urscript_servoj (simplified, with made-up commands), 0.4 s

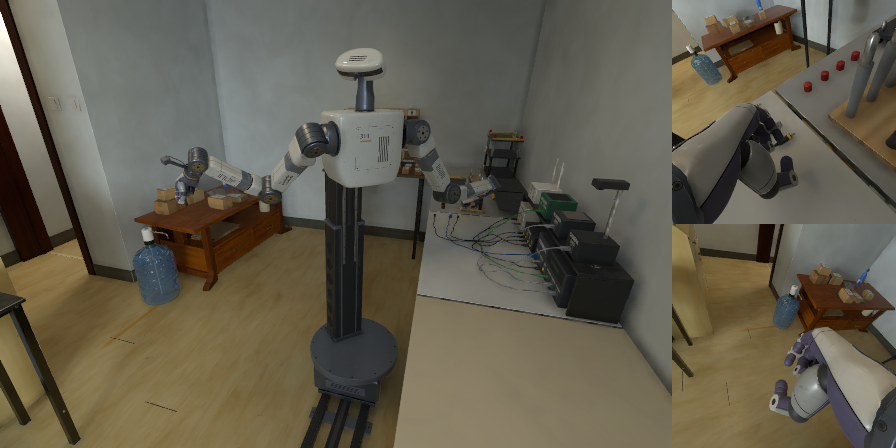R joints -44 15 103 109 8 -105 87, -190 -692 286, 5 -33 -94, -99 -13 0, 11, tips 17 28 106, 17 66 108, 7 43 74, -10 40 66, -21 39 59. L joints 4 32 97 60 -50 -90 123, -78 760 65, -20 33 -92, 85 52 0, 12, tips 17 -28 106, 18 -66 108, 6 -43 74, -10 -40 66, -21 -40 60. Torso joints 830. Base. Camera 1206 -669 719, -83 39 -39, 43 90 -1
right: servoj([-0.7665, 0.2623, 1.8022, 1.9026, 0.1422, -1.8405, 1.5193])
right: rq_move(225)
right: set_thumb([0.017, 0.028, 0.106])
right: set_index([0.017, 0.066, 0.108])
right: set_middle([0.007, 0.043, 0.074])
right: set_ring([-0.010, 0.040, 0.066])
right: set_little([-0.021, 0.039, 0.059])
left: servoj([0.0742, 0.5526, 1.6881, 1.0509, -0.8786, -1.5701, 2.1414])
left: rq_move(224)
left: set_thumb([0.017, -0.028, 0.106])
left: set_index([0.018, -0.066, 0.108])
left: set_middle([0.006, -0.043, 0.074])
left: set_ring([-0.010, -0.040, 0.066])
left: set_little([-0.021, -0.040, 0.060])
set_torso([0.830])
set_base([0.000, 0.000, 0.0000])

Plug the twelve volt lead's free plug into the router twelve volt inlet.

right: servoj([-0.7664, 0.2631, 1.8014, 1.9020, 0.1415, -1.8407, 1.5197])
right: rq_move(224)
right: set_index([0.018, 0.066, 0.108])
right: set_ring([-0.010, 0.041, 0.066])
left: servoj([0.0609, 0.5805, 1.7613, 0.9355, -0.9081, -1.5902, 2.3161])
left: set_index([0.017, -0.066, 0.108])
left: set_middle([0.006, -0.044, 0.074])
left: set_little([-0.022, -0.040, 0.059])
set_base([0.000, 0.000, 0.0002])
